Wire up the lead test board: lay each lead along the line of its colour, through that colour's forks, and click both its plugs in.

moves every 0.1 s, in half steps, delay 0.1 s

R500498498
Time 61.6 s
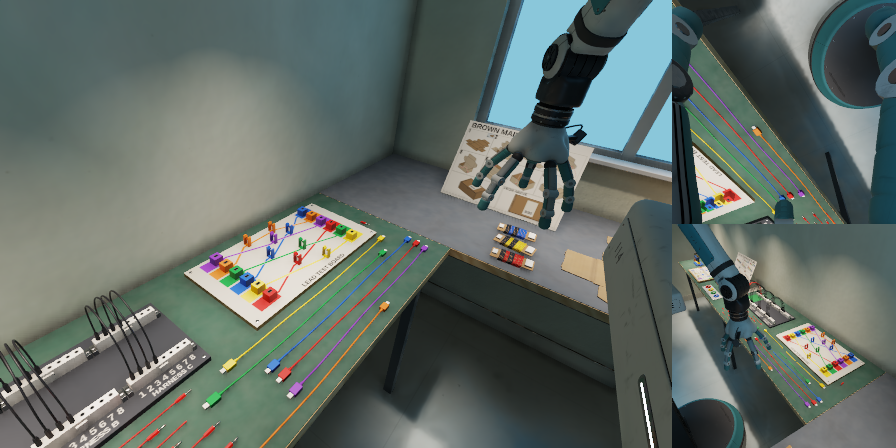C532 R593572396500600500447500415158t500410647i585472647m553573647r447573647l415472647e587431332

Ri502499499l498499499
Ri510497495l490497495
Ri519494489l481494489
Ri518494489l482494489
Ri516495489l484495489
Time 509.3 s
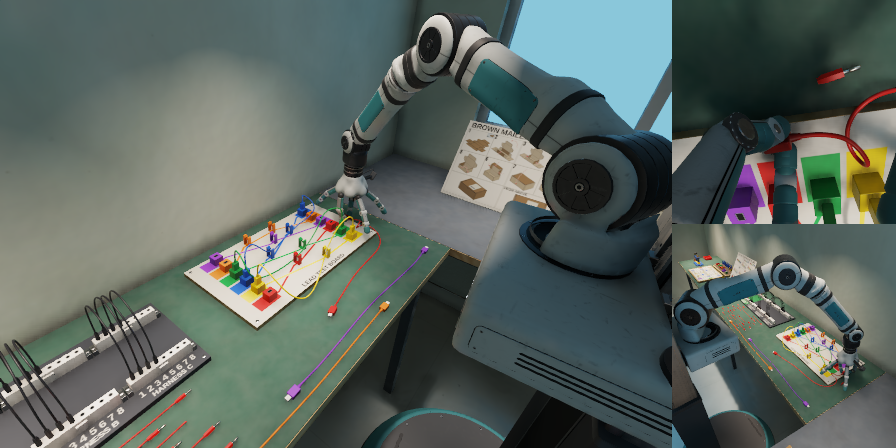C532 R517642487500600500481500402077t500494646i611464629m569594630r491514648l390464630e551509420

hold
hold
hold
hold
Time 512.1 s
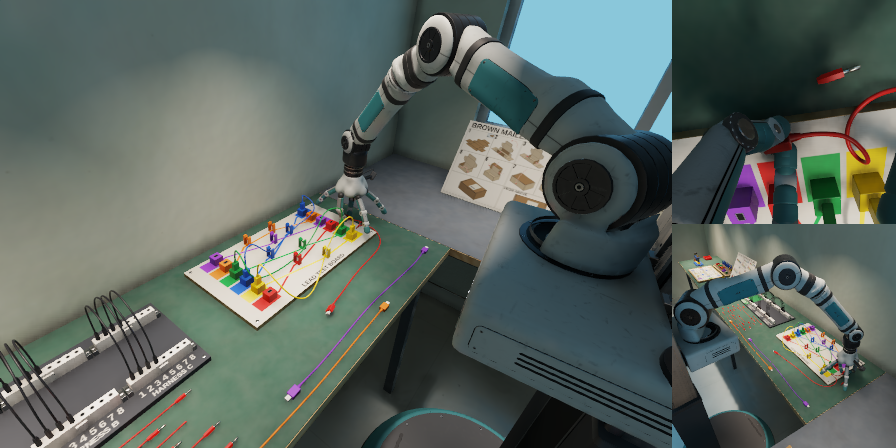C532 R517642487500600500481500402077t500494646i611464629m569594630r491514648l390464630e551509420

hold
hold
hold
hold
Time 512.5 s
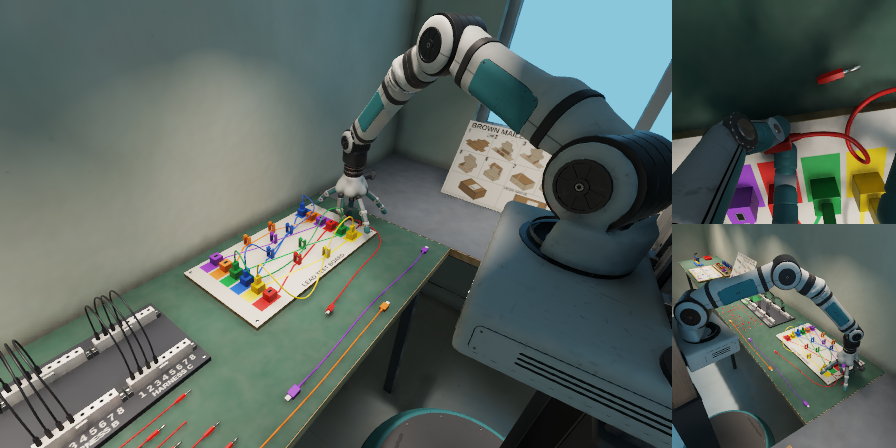C532 R517642487500600500481500402077t500494646i611464629m569594630r491514648l390464630e551509420

hold
hold
hold
hold
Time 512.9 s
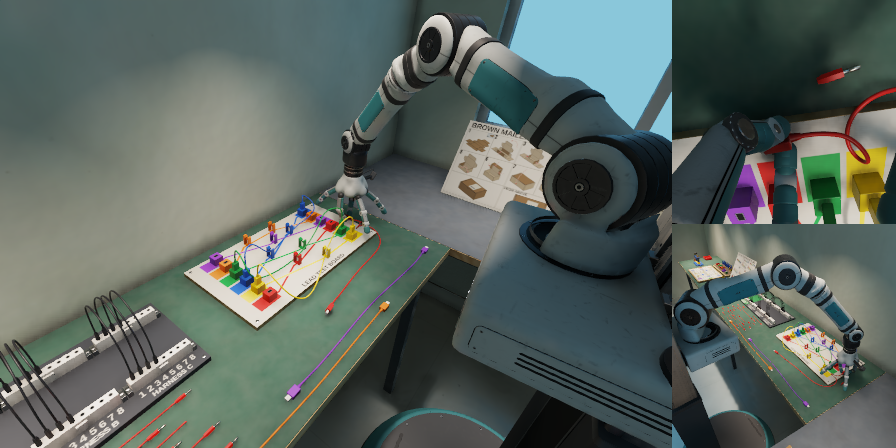C532 R517642487500600500481500402077t500494646i611464629m569594630r491514648l390464630e551509420

hold
hold
hold
hold
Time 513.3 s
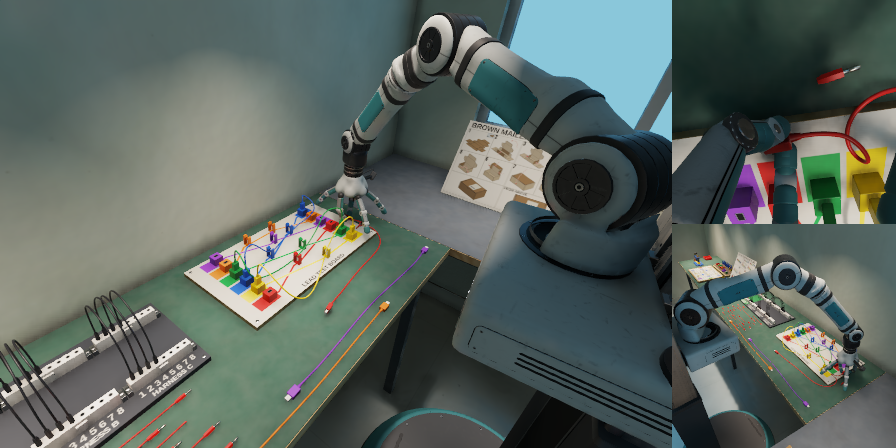C532 R517642487500600500481500402077t500494646i611464629m569594630r491514648l390464630e551509420

hold
hold
hold
hold
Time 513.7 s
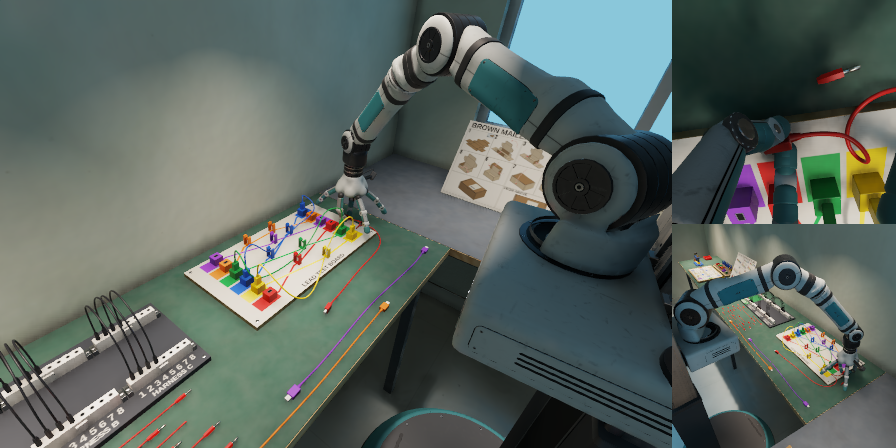C532 R517642487500600500481500402077t500494646i611464629m569594630r491514648l390464630e551509420

hold
R502478502
R501458506
R497446514504506498500
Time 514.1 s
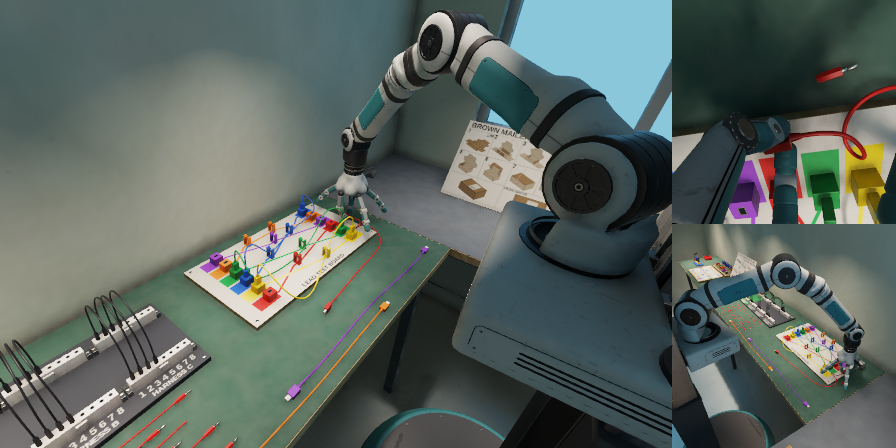C532 R518639487500600500481500402077t500494646i611464629m569594630r491514648l390464630e551508420

R492448519509514495500
R485458525511522491500
R481468526513526489500
R481478526515528490500
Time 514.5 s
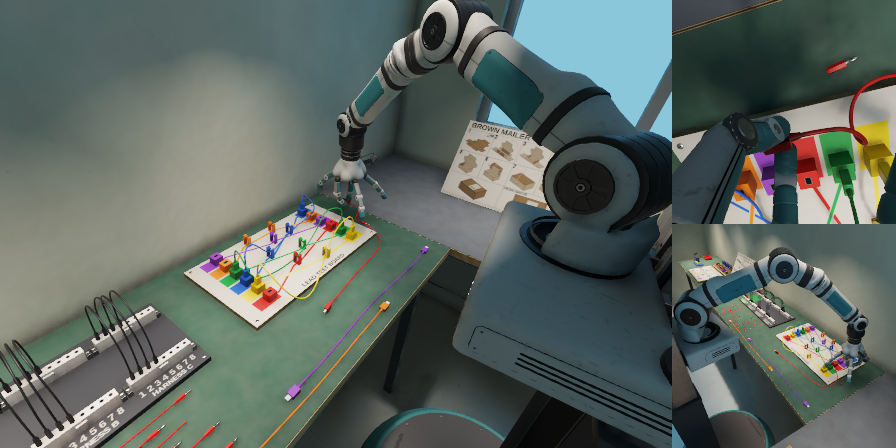C532 R515630492505600506469507405077t500494646i611464629m569594630r491514648l390464630e550504418

R483480524515526490500
R488482521511520491500
R491486513509514495500
R495494506504508496500
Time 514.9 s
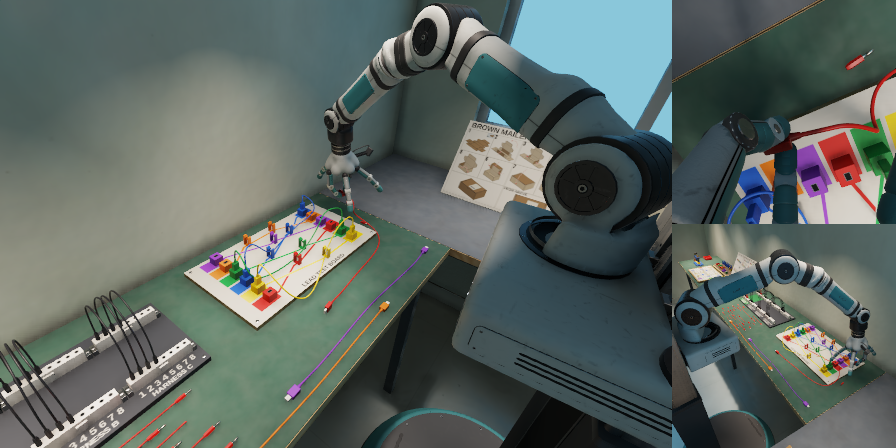C532 R512626498514598514454519413077t500494646i611464629m569594630r491514648l390464630e546506417

hold
R502498498
hold
hold
hold
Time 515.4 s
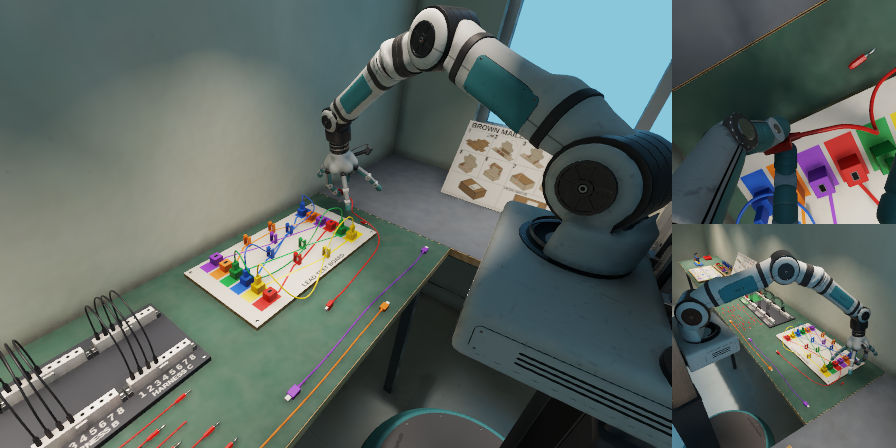C532 R512625498516598514453520414077t500494646i611464629m569594630r491514648l390464630e546507417

R497472492500504502500
R494446483500512504500
R492436479497530506500
R492440477493546509500
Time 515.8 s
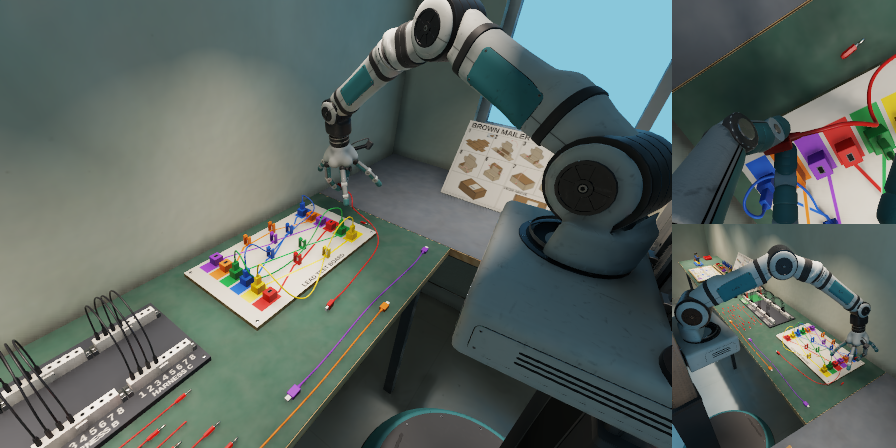C532 R511618496515598513446519418077t500494646i611464629m569594630r491514648l390464630e546503415

R487446472493554513500
R484452464495556514500
R480458458495556514500
R480458456497554514500
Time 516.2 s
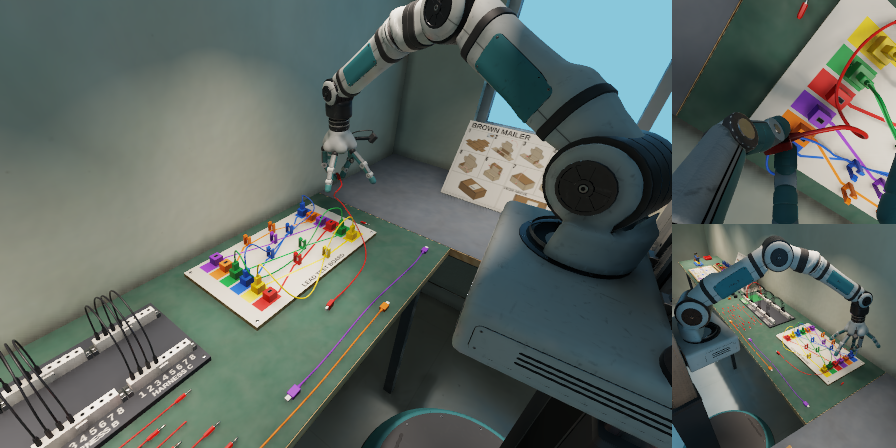C532 R507607489509600504416509446077t500494646i611464629m569594630r491514648l390464630e548495412

R480460458499554514500
R478464458499554514500
R475478455501554514500
R471490453503556512500
